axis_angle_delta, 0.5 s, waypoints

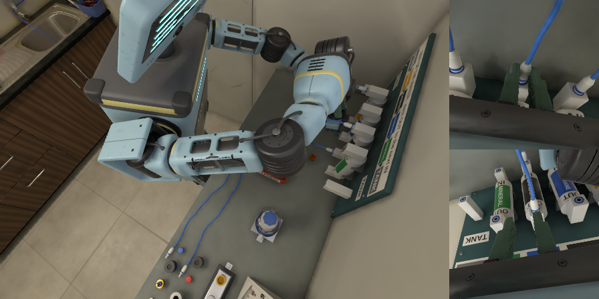R 545 -5 335, 38 -17 -91, 42 91 0, 25. L 630 74 64, 30 -12 -95, 40 91 1, 13. Base. Camera 291 -451 935, -15 42 -89, 99 12 -12

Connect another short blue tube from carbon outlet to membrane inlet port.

right position: 0.3 -0.2 -0.2; rotation: 0.40 0.91 0.04 0.2
left position: 1.0 -0.5 0.3; rotation: -0.45 -0.89 -0.08 2.4; gripper: 0.0
base: 0.0 0.0 0.0
